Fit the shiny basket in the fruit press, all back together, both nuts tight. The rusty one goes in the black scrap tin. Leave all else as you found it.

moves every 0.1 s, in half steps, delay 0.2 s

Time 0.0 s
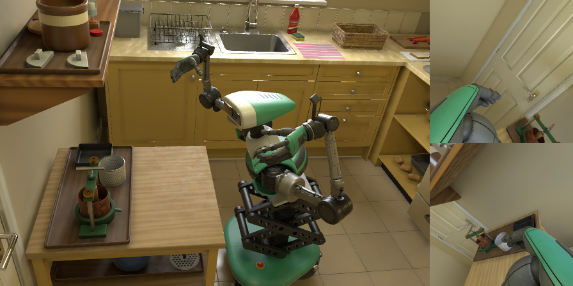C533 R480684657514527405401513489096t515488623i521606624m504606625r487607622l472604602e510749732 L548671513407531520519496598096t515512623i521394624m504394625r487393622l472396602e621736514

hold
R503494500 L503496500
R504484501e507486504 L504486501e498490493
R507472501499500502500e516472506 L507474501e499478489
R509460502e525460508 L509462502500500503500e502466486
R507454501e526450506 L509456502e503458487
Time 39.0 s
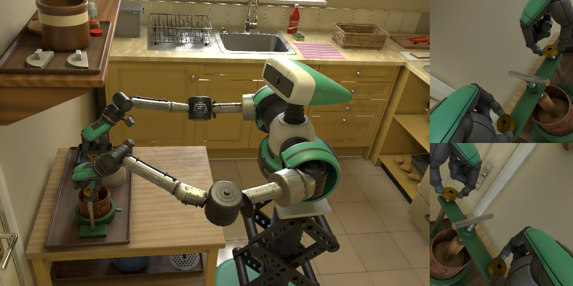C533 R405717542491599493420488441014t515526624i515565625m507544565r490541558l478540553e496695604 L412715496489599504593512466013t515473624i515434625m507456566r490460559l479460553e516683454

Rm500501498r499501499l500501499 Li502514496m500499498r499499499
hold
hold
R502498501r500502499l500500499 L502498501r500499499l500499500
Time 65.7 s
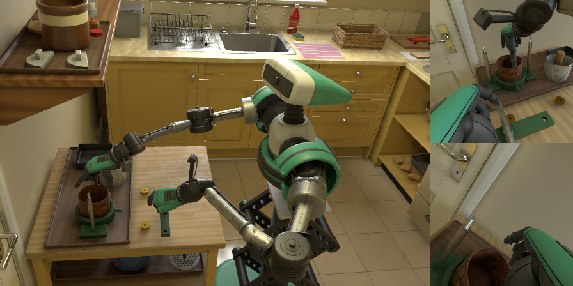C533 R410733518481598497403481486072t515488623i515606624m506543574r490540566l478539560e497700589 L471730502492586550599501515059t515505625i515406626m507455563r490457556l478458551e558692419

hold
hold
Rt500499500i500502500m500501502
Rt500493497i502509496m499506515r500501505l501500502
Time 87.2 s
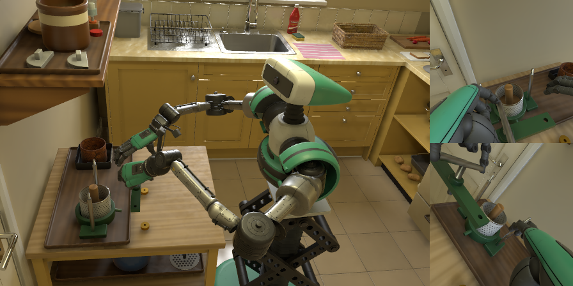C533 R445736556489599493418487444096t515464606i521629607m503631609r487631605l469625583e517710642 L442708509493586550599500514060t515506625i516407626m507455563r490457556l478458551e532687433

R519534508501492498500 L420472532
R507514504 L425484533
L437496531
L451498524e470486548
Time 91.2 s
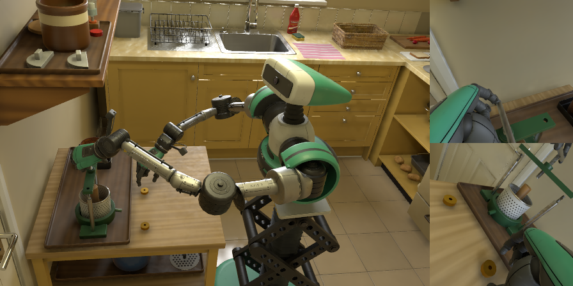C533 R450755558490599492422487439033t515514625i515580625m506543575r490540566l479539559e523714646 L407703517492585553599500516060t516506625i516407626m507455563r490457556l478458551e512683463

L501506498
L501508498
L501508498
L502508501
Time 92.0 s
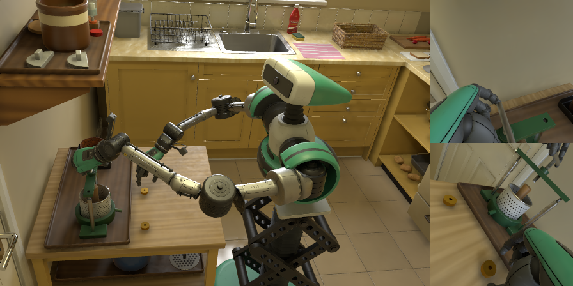C533 R450755558490599492422487439033t515514625i515580625m506543575r490540566l479539559e523714646 L407707518492585553599500516060t516506625i516407626m507455563r490457556l478458551e512685463

L503508500
L503508500
L501508498
L501508498
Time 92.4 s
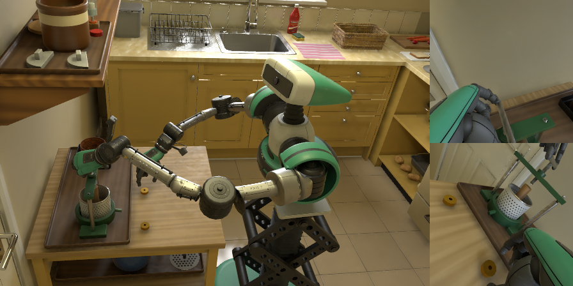C533 R450755558490599492422487439033t515514625i515580625m506543575r490540566l479539559e523714646 L408710517492585553599500516060t516506625i516407626m507455563r490457556l478458551e512686462

L503504500
L502500501
hold
hold
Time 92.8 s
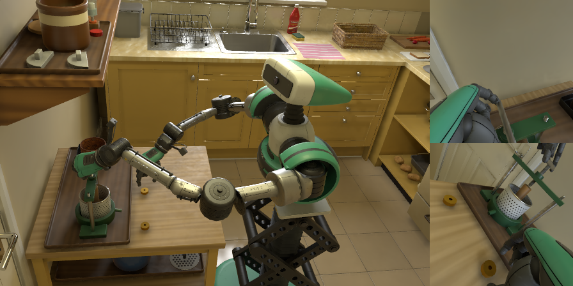C533 R450755558490599492422487439033t515514625i515580625m506543575r490540566l479539559e523714646 L408711517491585553599500516060t516506625i516407626m507455563r490457556l478458551e513687462

L500500500t502474502i501529499
L501500498t501491502i500510501
L501498498t500501500i500499500
L501496498t500501500i500499500
L501494496t500501500i500499500
L502490494t500501500i500499501
L502482488t500503499i500493499m500500502r500501501l500501501
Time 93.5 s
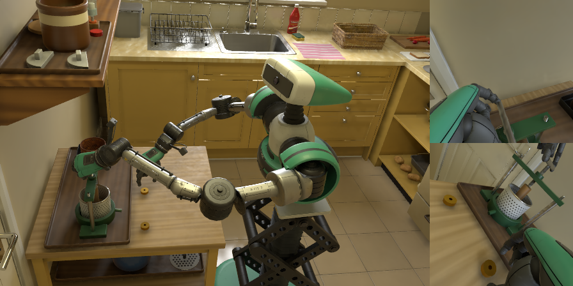C533 R450755558490599492422487439033t515514625i515580625m506543575r490540566l479539559e523714646 L408711517492585553599500516064t516509624i516404626m507455563r490457556l478458551e513687462

L503474484i500491498m500501506r500501502l500500503
L503470481m500502507r500502506l500501503
L504470483t499501500m500501507r500501504l501502506
L502480488m499500506r501503504l501501503
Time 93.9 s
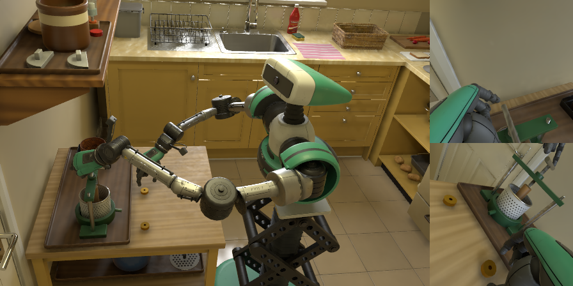C533 R450755558490599492422487439033t515514625i515580625m506543575r490540566l479539559e523714646 L408706514492585553599500516070t516512623i516396624m507457568r490458558l478459553e513685461

L502490494r500502503l500500503
Lr500501503l500500502
hold
Lr500500502
Lr500499502l501500501
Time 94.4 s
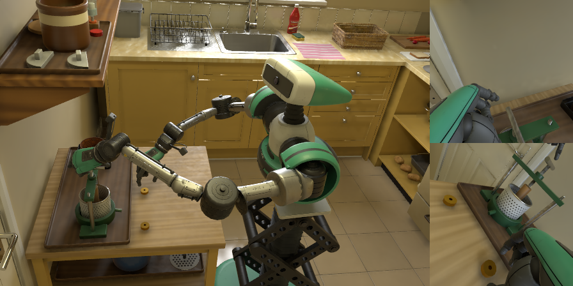C533 R450755558490599492422487439033t515514625i515580625m506543575r490540566l479539559e523714646 L408704513492585553599500516071t515512623i516395624m506457574r490461565l478460559e513684460

hold
L500500500
Ll500501500
hold
L500500500
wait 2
L526498501493504502500t500494501i499505501e512494473
L554498501489508504500t500488501i499511501e524496447
L587498500482514506500t500487501i500512501e538498427
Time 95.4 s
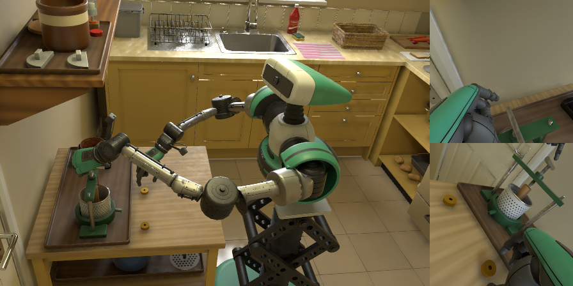C533 R450755558490599492422487439033t515514625i515580625m506543575r490540566l479539559e523714646 L408704513492585552599500516071t515512623i516395624m506457574r490460566l478461559e514684458

L607502501479518506500t500489500i500509499e546502424
L617512502474522506500t500491500i500510500e554502425
L616534499471522507500t500490500i500511500e551506433
L603558496471524507500t500495500i500506500e548512444
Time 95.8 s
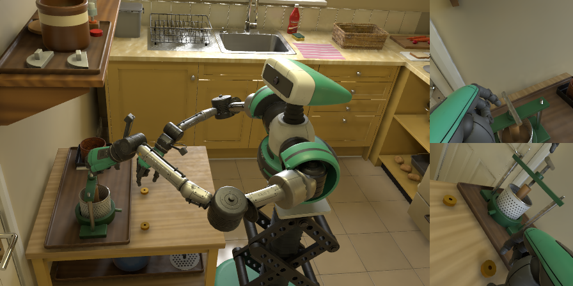C533 R450755558490599492422487439033t515514625i515580625m506543575r490540566l479539559e523714646 L426704513492590542600506506048t515496625i515410625m506457574r490460566l478461559e523684444

L587578490471524507500t501485499i501515499m501500498r500500498l501499498
L570596489471524507500t500498500i500502500m500500501r500499500l501500500
L557606488472522505500t500493499i500508499m501500500r500499500
L550610487475522505500t499504500i499495500m500500501r500500501l500500501
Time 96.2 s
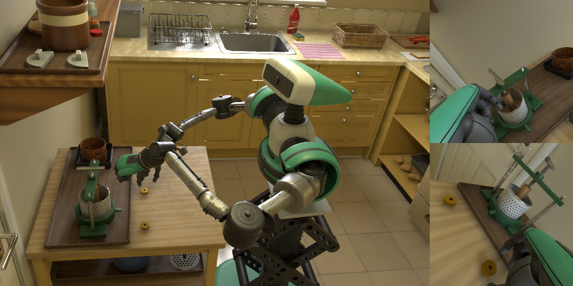C533 R450755558490599492422487439033t515514625i515580625m506543575r490540566l479539559e523714646 L445717511491597523599512489029t515484624i516424625m506457573r490460565l479461558e532688434

L544610488476520506500t500503500i500496500e526528482
L536604491482514506500e520526488
L525592492486510504500
L514574496
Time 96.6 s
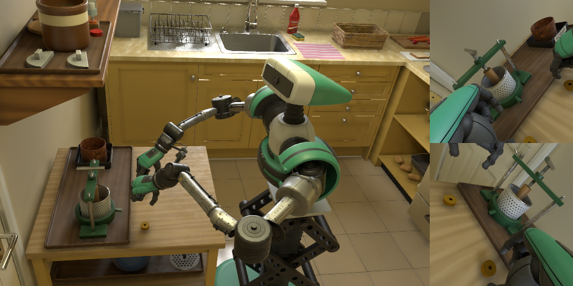C533 R450755558490599492422487439033t515514625i515580625m506543575r490540566l479539559e523714646 L455739507489599507595513473032t515486624i515421625m506457574r490460566l479461559e537694430

L506556500
L502530501
hold
hold
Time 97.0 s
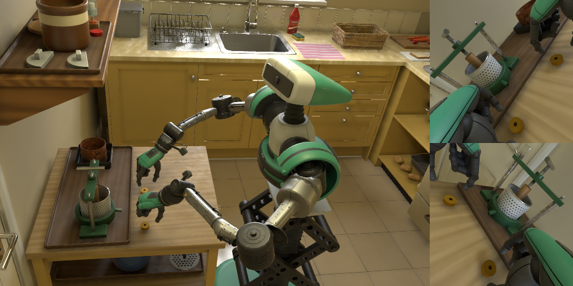C533 R450755558490599492422487439033t515514625i515580625m506543575r490540566l479539559e523714646 L457753507488599503594512469033t515487624i515420625m506457574r490460566l479461559e538698430

hold
R494514495t500506500i500495500 L490512502t500494500i500505500
R488528492501502498500 L483526504
R487538491t500506500i500495500 L483536504i500505500
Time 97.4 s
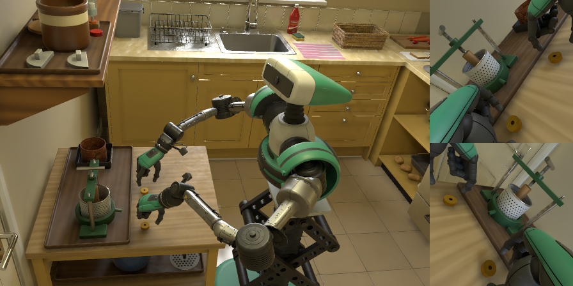C533 R449755557490599492422487439032t515515625i515579625m506543575r490540566l479539559e522715645 L457754507488599503594513469032t515486624i515421625m506457574r490460566l479461559e537699431

R488536495t500504500i500495500 L486534504t500496500i500504500
R494532498t500504500i500495500 L493532502t500496500i500504500
R498524499t500504500i500495500 L499526502i500504500
R500514500t500505500i500495500 Lt500496500i500504500
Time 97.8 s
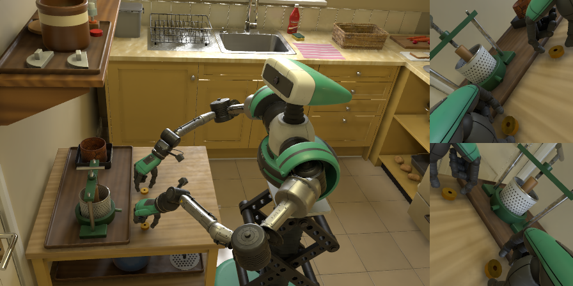C533 R447763556491599493421488439022t515521625i515572625m506543575r490540566l479539559e522718642 L454761507488599503594512469022t515479624i515427625m506457574r490460566l479461559e535702433

R500506500t500505500i500495500 Lt500496500i500504500
Rt500505500i500495500 Lt500496500i500504500
Rt500506500i500495500 L500500500t500496500i500504500
Rt500505499i500496499m500500499 L498500499501502498500t500496500i500502500
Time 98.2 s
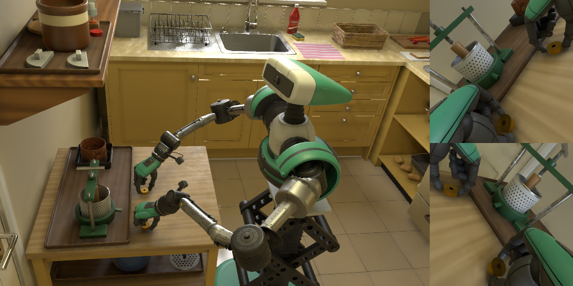C533 R447764556491599493421488439015t515525625i515568626m506543575r490540566l479539559e522718642 L454763508488599503594512469016t515475624i515431625m506457574r490460566l479461559e536703434

R500500500t501511497i501490497m500500497r500500498l500501499 L498496499t500498499i500503499
R500480500t501517495i502484495r500500497l500500497 L498476499500500500500t500492498i501510498m500500498r500500498l500500499
R498452499t501518495i502483495m500500497r500500497 L497452500t501485496i502516496m500500497r500500497l500500497e497474495
R487420494t501519495m500500497r500500497l501500497 L487422497t501483495i502516495m500500497r500500497l501500497
